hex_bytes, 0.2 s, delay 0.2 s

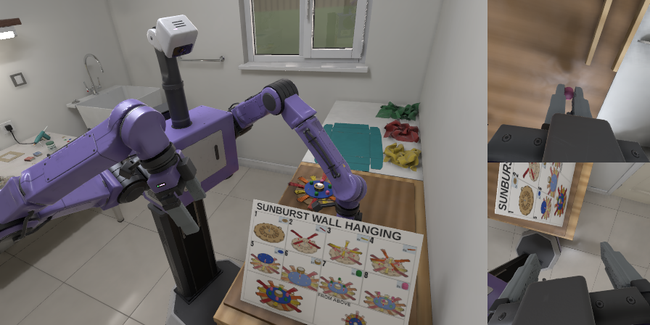R -139 386 458, 31 95 -1, -2 0 -100, 94. L 256 718 653, 0 100 -1, -39 -1 -92, 14. Base. Camera 791, -5 52 85, 100 9 0

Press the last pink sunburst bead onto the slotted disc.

8008008008008008000006D658B7FF7FC802706FFF800800800
